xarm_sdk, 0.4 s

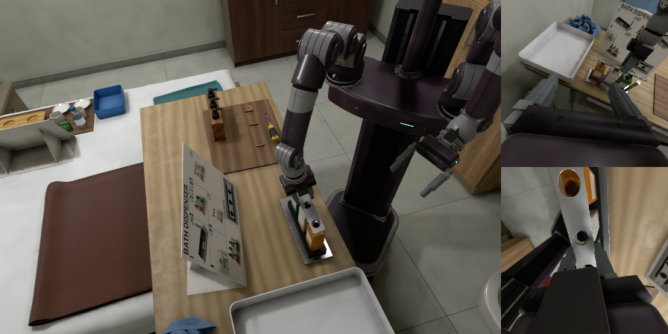R 466 -121 175, -18 17 -97, 72 -65 -24, 37. L 371 139 324, 75 -37 -55, -44 -90 0, 94. Base. Camera 1046 122 1062, -52 -39 -76, -54 84 -7
right.set_servo_cartesian([465.6, -120.8, 174.7, -165.9, -0.4, 47.8])
right.set_gripper_position(339)
left.set_servo_cartesian([370.5, 138.6, 324.0, 179.8, -56.8, -25.8])
left.set_gripper_position(850)
base.move(0.0, 0.0, 0.0)

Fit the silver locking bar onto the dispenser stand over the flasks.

right.set_servo_cartesian([464.9, -121.2, 164.6, -166.6, -0.3, 47.3])
right.set_gripper_position(3)
left.set_servo_cartesian([370.5, 138.5, 324.0, 179.9, -56.9, -25.9])
